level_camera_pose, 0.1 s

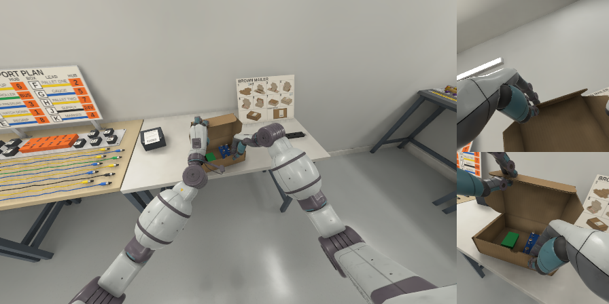R 28 568 543, -35 93 -12, -36 -2 93, 0, tips 20 48 153, 26 65 154, 6 66 153. L -110 410 580, 1 24 97, 11 96 -24, 0, tips 23 -48 153, 35 -64 153, 6 -69 155. Base. Head -7 45. Camera 1483, 0 71 71, 100 0 0
R507642386465593488464498593000t500500500i500500500m500500500 L472602395501524597511596476000t500500500i500500500m500500500 B500500500 E500500

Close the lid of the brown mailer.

R507644386465593487464499593000t505530487i503480491m500491496 L472604396502527596512596473000t500485495i497509496m500508497
